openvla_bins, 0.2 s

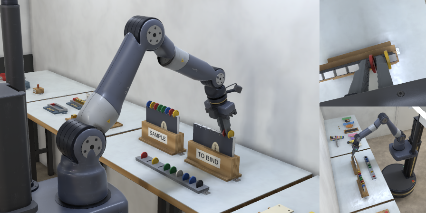R 240 85 1735, 27 84 48, 62 23 -75, 16. Base. Camera 1569, 1 -96 -28

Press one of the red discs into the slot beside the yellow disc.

128 128 128 128 128 128 37 128 128 128
